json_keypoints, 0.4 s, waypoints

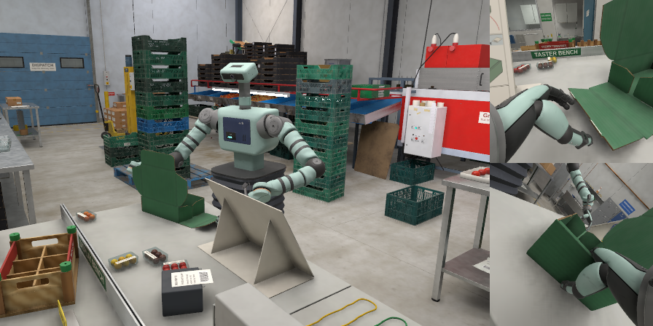R 502 -159 17, 0 21 -98, 2 98 21, 6, tips 12 31 103, 18 49 105, 3 50 105. L 470 263 33, -1 -66 -75, -100 2 0, 60, tips 13 -3 105, 18 -75 105, 3 -75 105. Base. Camera 1588 1293 655, -75 -62 -24, -64 77 1
{"right": {"points": [501.4, -184.0, 134.3, 501.5, -171.8, 14.2, 501.9, -146.7, 19.5], "thumb": [12.4, 31.4, 103.3], "index": [18.2, 49.0, 104.6], "middle": [3.5, 50.4, 104.6]}, "left": {"points": [471.9, 342.0, 123.9, 430.6, 263.9, 33.4, 510.2, 262.5, 33.3], "thumb": [13.1, -2.9, 104.9], "index": [17.9, -75.1, 105.4], "middle": [3.3, -75.1, 105.3]}, "base": [0.0, 0.0, 0.000]}

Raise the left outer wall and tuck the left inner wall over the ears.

{"right": {"points": [501.4, -184.4, 133.8, 501.6, -169.0, 14.4, 502.0, -149.5, 18.6], "thumb": [13.6, 39.7, 100.8], "index": [17.4, 44.6, 103.2], "middle": [3.7, 48.3, 103.2]}, "left": {"points": [443.7, 328.5, 115.4, 411.8, 248.6, 24.6, 481.9, 250.7, 25.3], "thumb": [13.1, -6.5, 104.4], "index": [17.9, -71.1, 105.4], "middle": [3.3, -72.6, 105.3]}, "base": [0.0, 0.1, 0.000]}
